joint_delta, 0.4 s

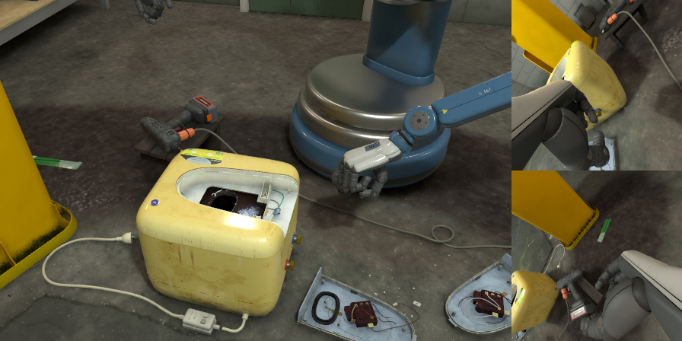R joints -31 67 25 82 116 -68 31, 516 -658 491, 3 91 -41, 71 -30 -64, 43, tips 21 22 177, 21 111 178, 9 62 105, -14 57 94, -31 55 85. L joints 20 70 -72 112 4 -21 37, 507 350 234, 22 12 -97, -68 73 -7, 7, tips 25 -46 154, 25 -87 156, 9 -62 105, -14 -57 94, -30 -55 85. Torso joints 6. Camera 1330 916 1076, -50 -61 -61, -78 63 0

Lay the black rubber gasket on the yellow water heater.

R500500500500500500500499t500500500i500501500m500500499r500500500l501500499 L592454433336639569461500t500500500i499500500m500500500r500501499l501500499
